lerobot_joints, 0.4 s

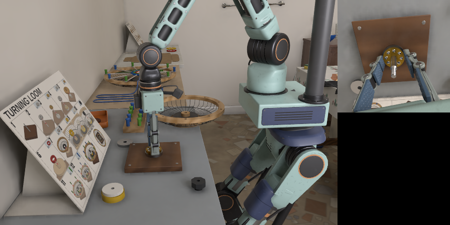R joints -38 31 -16 116 15 35 1, 428 177 51, 1 0 -100, -18 98 0, 48. Torso joints 334. Base. Camera 384 1102 487, -1 -94 -34, -100 2 -3
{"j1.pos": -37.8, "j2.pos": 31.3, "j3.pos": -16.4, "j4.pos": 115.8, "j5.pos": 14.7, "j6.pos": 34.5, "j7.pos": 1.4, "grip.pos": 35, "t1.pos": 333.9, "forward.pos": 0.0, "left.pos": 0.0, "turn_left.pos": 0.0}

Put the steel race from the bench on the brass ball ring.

{"j1.pos": -37.8, "j2.pos": 31.3, "j3.pos": -16.4, "j4.pos": 115.8, "j5.pos": 14.7, "j6.pos": 34.5, "j7.pos": 1.4, "grip.pos": 52, "t1.pos": 333.8, "forward.pos": 0.0, "left.pos": 0.0, "turn_left.pos": 0.0}
